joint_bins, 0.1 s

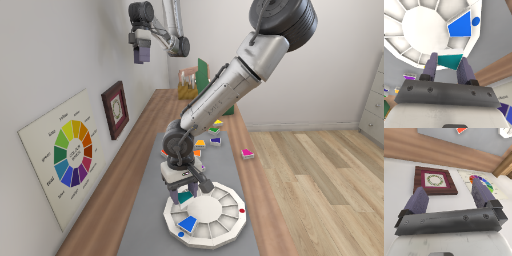R joints -14 8 -31 141 2 -108 43, 260 -88 368, 22 19 -96, 15 96 22, 94. L joints 32 46 -86 71 57 -44 -60, 376 370 83, 0 0 -100, 99 -15 0, 43. Torso joints 704. Base. Camera 603 768 514, -49 -74 -45, -82 57 -4

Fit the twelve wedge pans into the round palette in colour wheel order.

128 128 128 128 128 128 128 255 128 125 128 121 132 130 120 102 128 128 128 128
